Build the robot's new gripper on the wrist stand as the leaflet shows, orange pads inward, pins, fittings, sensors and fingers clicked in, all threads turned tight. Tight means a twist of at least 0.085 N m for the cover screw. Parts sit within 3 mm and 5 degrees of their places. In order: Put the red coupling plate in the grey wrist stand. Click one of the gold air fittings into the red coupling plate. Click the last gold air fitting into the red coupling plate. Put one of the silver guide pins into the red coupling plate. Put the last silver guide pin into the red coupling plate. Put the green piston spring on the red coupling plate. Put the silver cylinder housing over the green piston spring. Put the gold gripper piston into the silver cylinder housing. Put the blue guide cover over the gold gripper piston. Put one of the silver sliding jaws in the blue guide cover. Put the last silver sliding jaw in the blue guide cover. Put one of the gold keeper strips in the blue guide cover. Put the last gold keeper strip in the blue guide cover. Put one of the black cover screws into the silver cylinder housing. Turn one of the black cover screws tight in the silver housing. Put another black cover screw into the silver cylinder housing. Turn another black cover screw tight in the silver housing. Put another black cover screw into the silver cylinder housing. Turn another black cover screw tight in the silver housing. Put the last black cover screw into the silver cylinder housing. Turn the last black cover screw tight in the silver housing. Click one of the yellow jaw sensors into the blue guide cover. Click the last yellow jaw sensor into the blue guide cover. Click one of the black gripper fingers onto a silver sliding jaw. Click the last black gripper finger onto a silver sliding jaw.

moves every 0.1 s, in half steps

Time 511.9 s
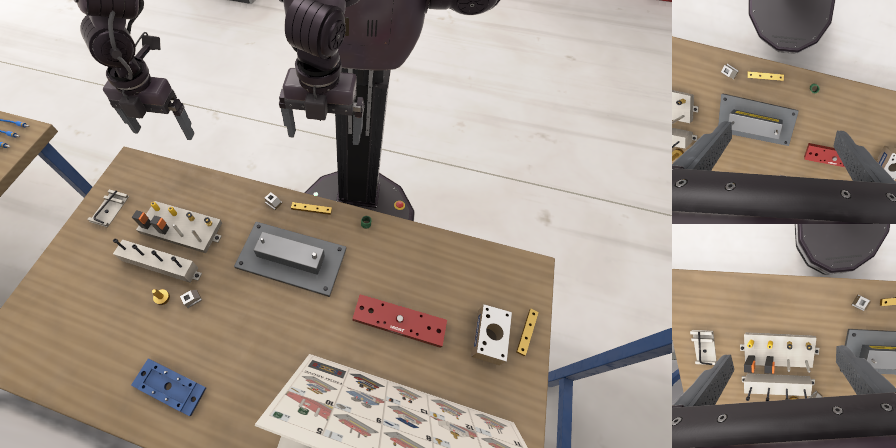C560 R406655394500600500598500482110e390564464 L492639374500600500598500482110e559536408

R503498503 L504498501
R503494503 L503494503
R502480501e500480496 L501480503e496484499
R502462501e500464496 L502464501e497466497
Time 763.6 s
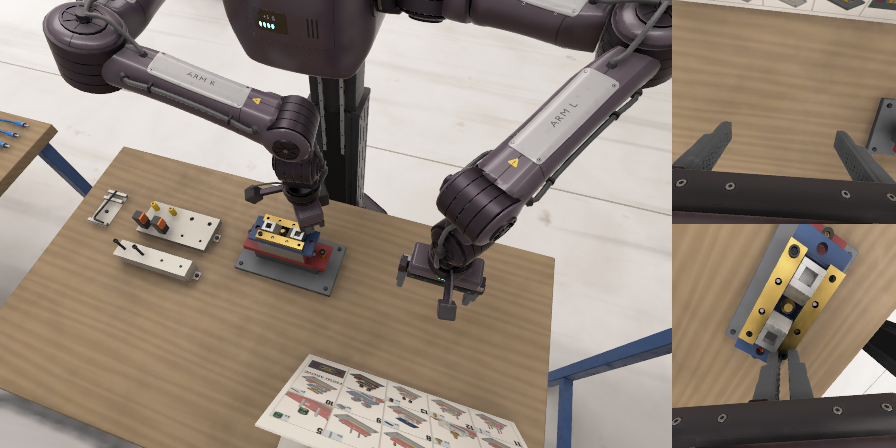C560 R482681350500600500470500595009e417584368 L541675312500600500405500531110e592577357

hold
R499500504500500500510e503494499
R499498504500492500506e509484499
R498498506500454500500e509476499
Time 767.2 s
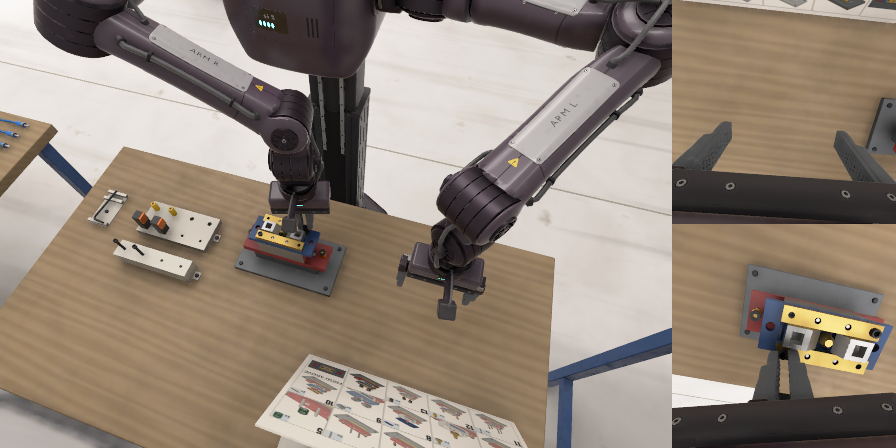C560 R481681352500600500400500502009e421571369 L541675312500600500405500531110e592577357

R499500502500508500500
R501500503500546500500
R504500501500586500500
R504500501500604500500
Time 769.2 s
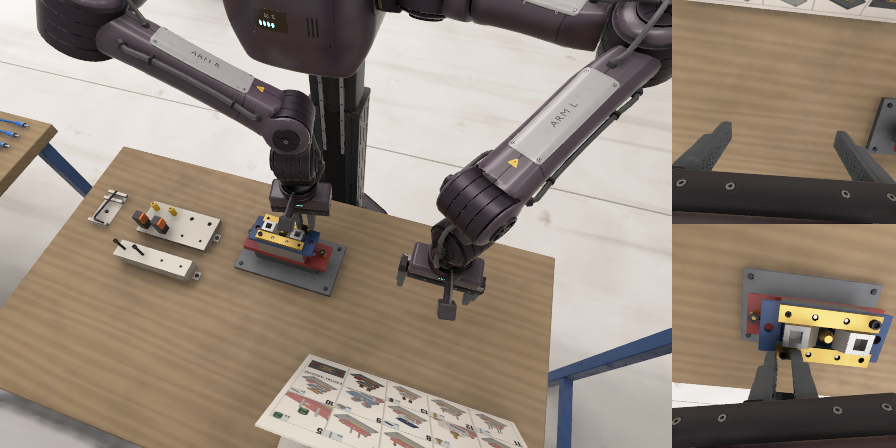C560 R481681352499600500400499506015e421572369 L541676312500600500405500531110e592577357

R497498503500480500500
hold
hold
hold
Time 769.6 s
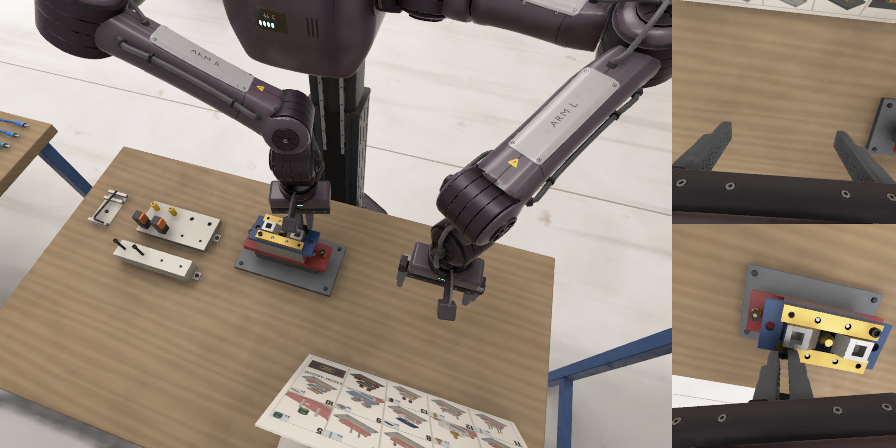C560 R481681352499600500400499502008e421571369 L541676312500600500405500531110e592577357

R499500502498508499500
R501500503498546499500
R504500501500586500500
R504500500501602498500e491534496
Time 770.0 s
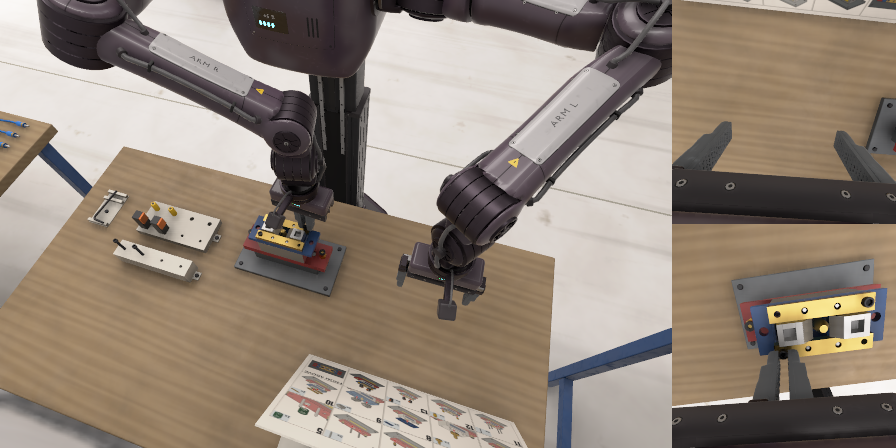C560 R481681351499600500411499546008e419575369 L541676312500600500405500531110e592577357

R503500499498606499500
R503500499498608499500
R501500498500600500510
R500498500500560500506
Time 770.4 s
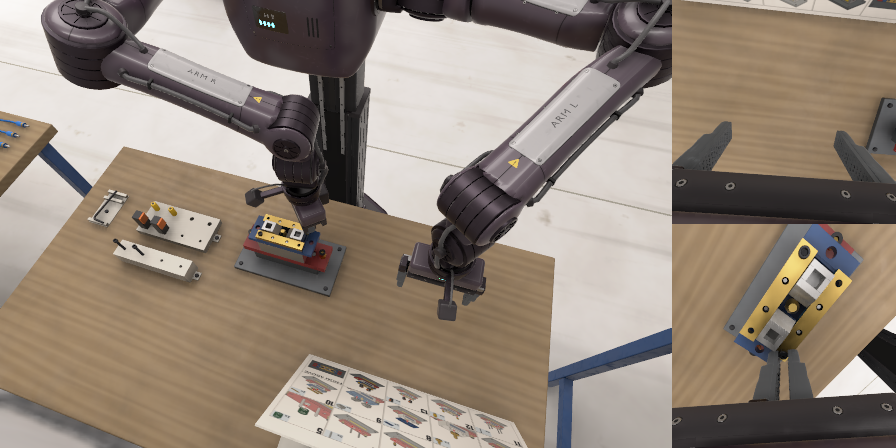C560 R482681350500600500466500594008e417582368 L541676312500600500405500531110e592577357

R497498503500520500500
hold
hold
hold
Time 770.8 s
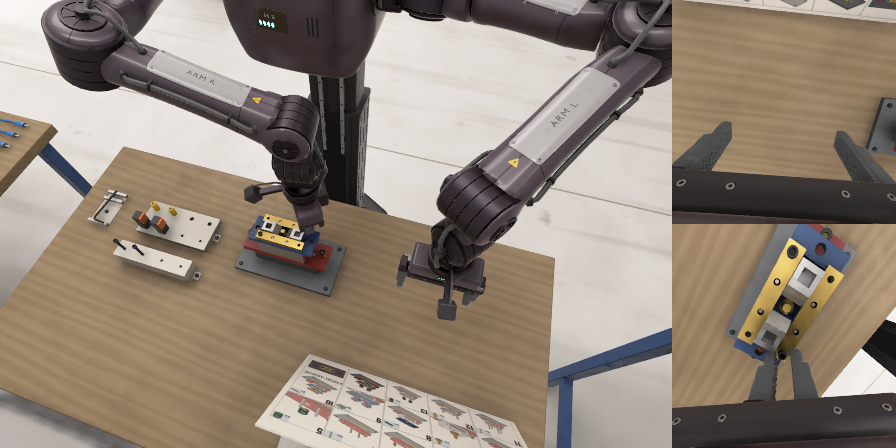C560 R482681351500600500470500595014e417583368 L541676312500600500405500531110e592577357

R499500502500492500500
R499500504500454500500e509482499
R498498506500414500500
R495498507500396500500
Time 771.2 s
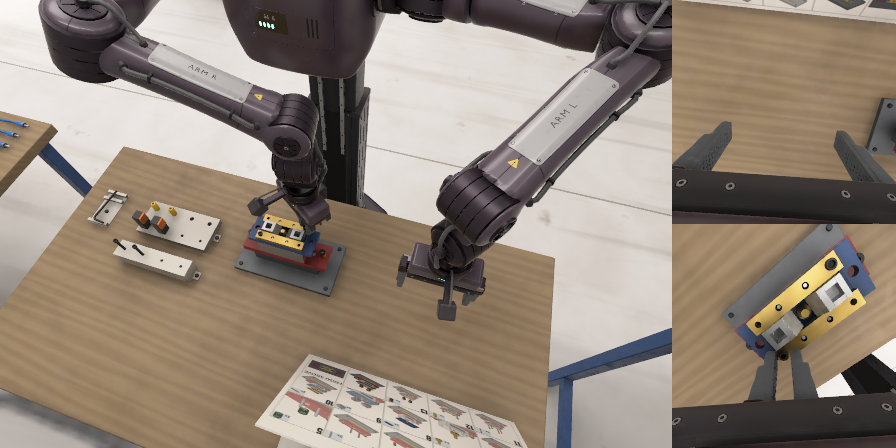C560 R482681351499600500431499573014e418580368 L541676312500600500405500531110e592577357

R494498509501392498500
R493498506501392498500e512464503
R493498506500402500486e518462503
R494498504500440500500
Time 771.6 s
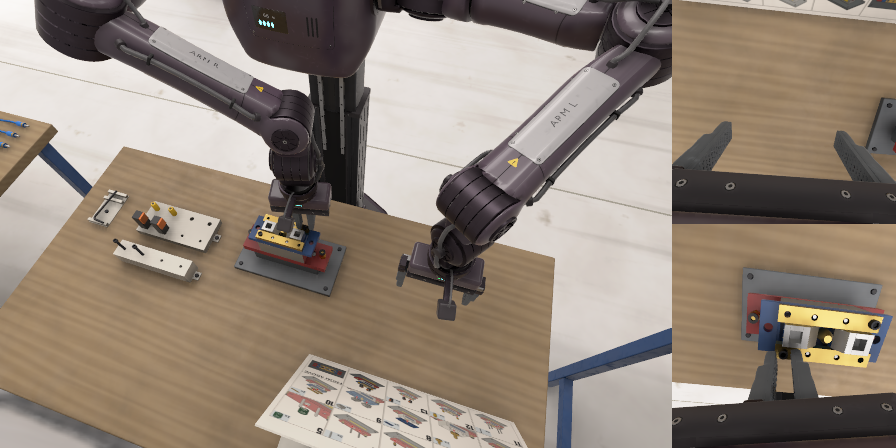C560 R481681352499600500400499506014e420572369 L541676312500600500405500531110e592577357

hold
R499500502500498500500
hold
hold
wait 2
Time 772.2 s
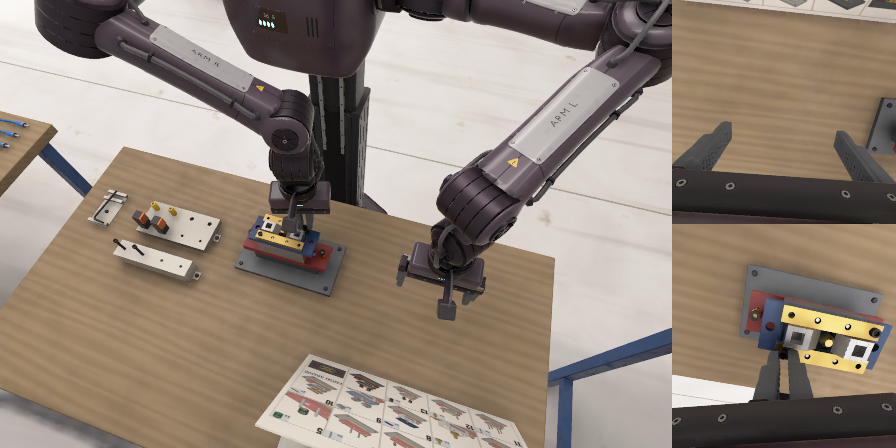C560 R481681352500600500400500502008e421571369 L541676312500600500405500531110e592577357

R501500503498546499500
R504500501498592499500
R504500500500606500500
R503500499500606500500e493534497
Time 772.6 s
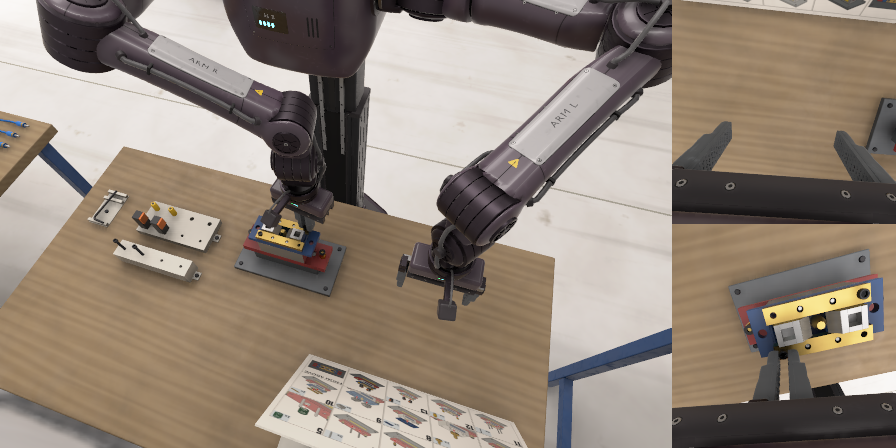C560 R482681351499600500416499554008e419577368 L541676312500600500405500531110e592577357

R503500499498606499500
R501500498498600499510
R500500500500562500506
R499500504500520500500
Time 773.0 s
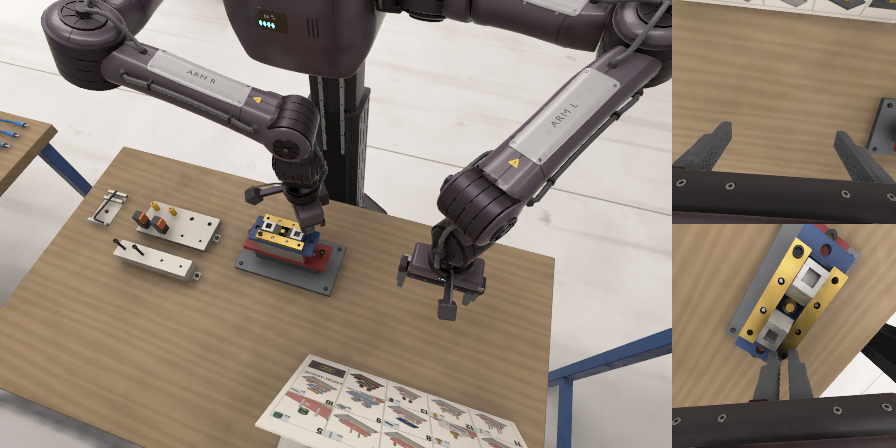C560 R482681350499600500469500595008e417583368 L541676312500600500405500531110e592577357

hold
R499498504501492498500
R499498504500454500500
R496498505500412500500e515468500
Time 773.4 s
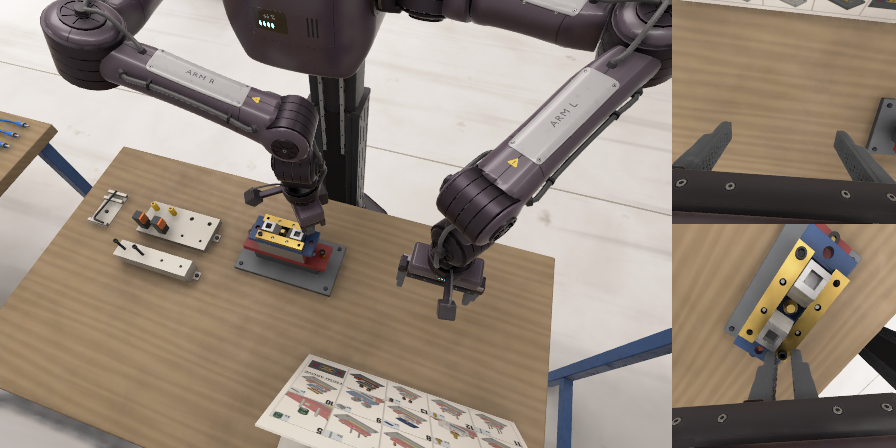C560 R482681351500600500456500590014e417582368 L541676312500600500405500531110e592577357

R495498507500396500500
R495498507500394500500
R493498506500392500500
R493498506501400498486e516462504
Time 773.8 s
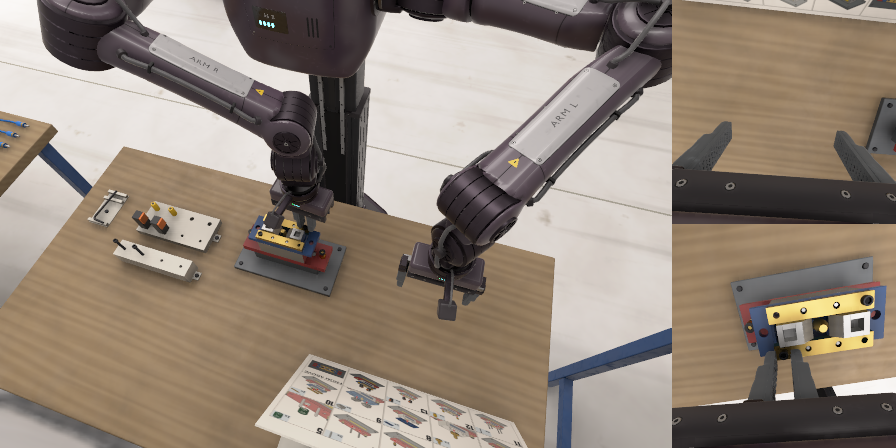C560 R481681351499600500404499529014e420574369 L541676312500600500405500531110e592577357

R494498504501440498500e512478503
R497498503500480500500
hold
hold
